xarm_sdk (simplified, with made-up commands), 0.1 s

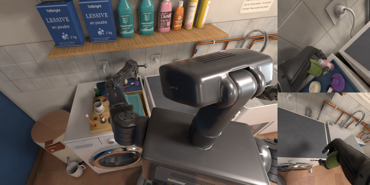R 426 -286 213, 0 18 -98, 100 1 1, 13, tips 15 27 125, 15 67 126, 6 44 74, -9 40 66, -21 39 60. L 715 393 73, 10 3 -99, -97 -20 -11, 25, tips 16 -28 124, 24 -66 125, 7 -69 125, -10 -40 63, -21 -40 57. Base. Camera -166 101 788, 67 21 -72, 26 -96 -5
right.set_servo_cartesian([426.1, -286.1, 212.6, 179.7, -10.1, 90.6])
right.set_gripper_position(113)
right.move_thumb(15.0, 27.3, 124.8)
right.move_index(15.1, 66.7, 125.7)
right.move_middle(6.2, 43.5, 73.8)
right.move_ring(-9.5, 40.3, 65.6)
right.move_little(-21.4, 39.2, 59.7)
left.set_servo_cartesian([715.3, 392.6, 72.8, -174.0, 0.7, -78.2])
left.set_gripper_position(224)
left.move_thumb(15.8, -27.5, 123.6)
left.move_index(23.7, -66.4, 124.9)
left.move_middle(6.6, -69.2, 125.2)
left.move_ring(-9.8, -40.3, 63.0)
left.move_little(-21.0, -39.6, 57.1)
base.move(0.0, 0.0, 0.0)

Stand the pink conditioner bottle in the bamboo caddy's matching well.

right.set_servo_cartesian([426.0, -286.3, 212.7, 179.7, -10.1, 90.6])
right.set_gripper_position(110)
right.move_thumb(15.1, 27.4, 124.8)
right.move_index(14.9, 66.3, 125.7)
right.move_middle(5.8, 43.1, 73.5)
right.move_ring(-9.5, 40.5, 65.6)
right.move_little(-20.8, 39.2, 59.2)
left.set_servo_cartesian([715.2, 392.5, 73.0, -174.0, 0.7, -78.2])
left.set_gripper_position(92)
left.move_thumb(15.7, -37.2, 121.7)
left.move_index(22.5, -61.8, 123.8)
left.move_middle(5.5, -61.2, 123.2)
left.move_ring(-9.8, -40.3, 60.7)
left.move_little(-20.6, -39.9, 54.9)
base.move(-0.1, -0.1, 0.0)
